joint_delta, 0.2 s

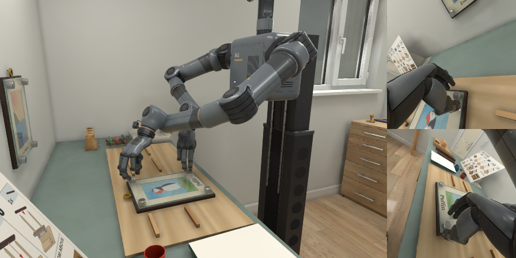R joints 56 52 -100 122 12 -38 60, 387 26 59, 1 3 -100, 53 85 3, 37, tips 16 20 123, 26 73 125, 6 74 124, -13 40 66. L joints 55 21 -79 79 22 -89 113, 607 24 60, 2 3 -100, -80 -59 -4, 37, tips 17 -20 123, 26 -74 125, 6 -73 124, -13 -41 66. Torso joints 729. Base. Camera 735 886 425, -38 -89 -23, -92 39 0

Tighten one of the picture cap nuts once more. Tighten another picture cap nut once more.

R500501498498498505495499t500499500i500500499m500501499r500500500 L500497499497498501501501t500500500i500499500m500500500r500500500
